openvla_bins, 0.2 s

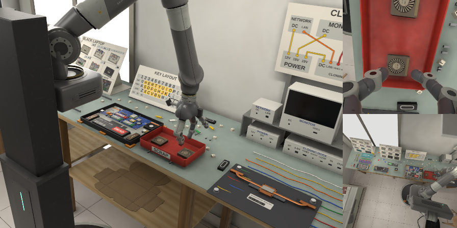R 60 99 1327, -5 89 45, 56 -35 75, 42, tips 0 -33 176, 30 123 158, 0 31 178, -30 125 157. Base. Camera 768, 6 -89 -45

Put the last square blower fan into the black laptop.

105 117 143 129 100 115 69 128 128 128 128 128 128 128 128 128 128 128 128 128 128 128
